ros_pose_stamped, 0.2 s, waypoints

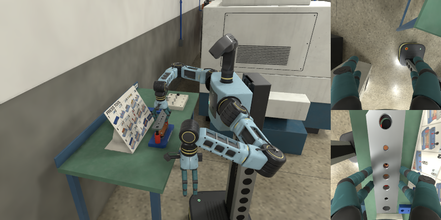R 407 -131 1002, 0 -1 -100, 97 -26 0, 51, tips 18 -33 131, 19 34 131, -19 35 131, -19 -33 131. L 300 481 1080, 0 0 -100, 0 -100 0, 112, tips 19 66 131, 19 -66 131, -19 -66 131, -19 66 131. Base. Camera 379 1137 1738, 0 -88 -47, -100 1 -3
right_pose: {position: {x: 0.4072, y: -0.1309, z: 1.0016}, orientation: {x: 0.793, y: 0.609, z: -0.004, w: 0.001}}
right_gripper: {position: 0.0514}
right_thumb: {thumb_x: 0.0181, thumb_y: -0.0331, thumb_z: 0.1305}
right_index: {index_x: 0.0186, index_y: 0.0345, index_z: 0.1312}
right_middle: {middle_x: -0.0186, middle_y: 0.0345, middle_z: 0.1311}
right_ring: {ring_x: -0.0186, ring_y: -0.0332, ring_z: 0.1310}
left_pose: {position: {x: 0.2997, y: 0.4811, z: 1.0804}, orientation: {x: -1.000, y: 0.000, z: 0.001, w: 0.000}}
left_gripper: {position: 0.1117}
left_thumb: {thumb_x: 0.0186, thumb_y: 0.0661, thumb_z: 0.1311}
left_index: {index_x: 0.0186, index_y: -0.0661, index_z: 0.1310}
left_middle: {middle_x: -0.0186, middle_y: -0.0661, middle_z: 0.1310}
left_ring: {ring_x: -0.0186, ring_y: 0.0661, ring_z: 0.1310}
base: {forward: 0.0000, left: 0.0000, turn_left: 0.000}

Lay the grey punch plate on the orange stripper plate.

right_pose: {position: {x: 0.4064, y: -0.1311, z: 0.9991}, orientation: {x: 0.793, y: 0.609, z: -0.003, w: 0.002}}
right_gripper: {position: 0.0365}
right_thumb: {thumb_x: 0.0181, thumb_y: -0.0105, thumb_z: 0.1245}
right_index: {index_x: 0.0186, index_y: -0.0010, index_z: 0.1192}
right_middle: {middle_x: -0.0186, middle_y: -0.0010, middle_z: 0.1191}
right_ring: {ring_x: -0.0186, ring_y: 0.0008, ring_z: 0.1200}
left_pose: {position: {x: 0.2994, y: 0.4812, z: 1.0804}, orientation: {x: -1.000, y: 0.000, z: 0.000, w: 0.000}}
base: {forward: 0.0001, left: -0.0002, turn_left: 0.000}
